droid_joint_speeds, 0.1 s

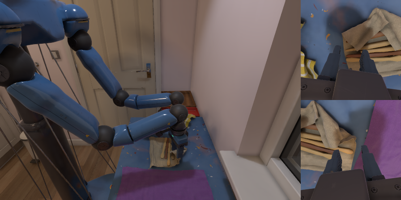R joints -18 26 80 0 -106 -6, 564 -63 911, 0 0 -100, 40 -92 0, 41. L joints -13 25 78 0 -103 -10, 569 99 891, 0 0 -100, -40 -92 0, 40. Torso joints 731. Base. Camera 494 -612 1504, -7 87 -48, 100 6 -5

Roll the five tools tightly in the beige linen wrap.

[0.05, -0.04, 0.04, 0.01, -0.01, 0.54, 0.54, -0.05, 0.07, -0.21, 0.01, 0.08, 0.65, 0.58, 0.000, 0.000, 0.000, 0.00]
